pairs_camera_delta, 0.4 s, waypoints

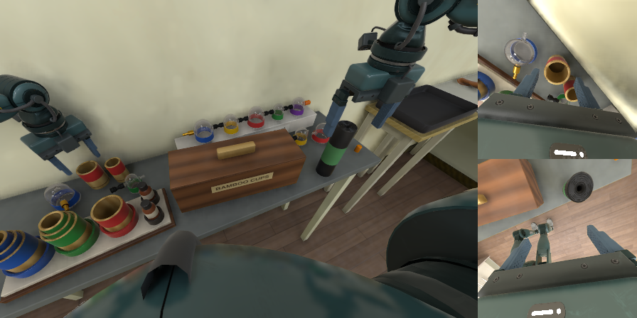R 243 -71 393, 0 68 73, 97 -18 17, 110. L -440 6 523, -8 64 77, 54 -62 57, 69. Base. Camera 493, 0 -68 -74

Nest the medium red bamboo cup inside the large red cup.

R: position x=+0 y=+0 z=+0 rotation rx=+0.0 ry=+0.0 rz=-0.1 | L: position x=-1 y=+15 z=+16 | base forward=+0 left=+0 turn_left=+0.0
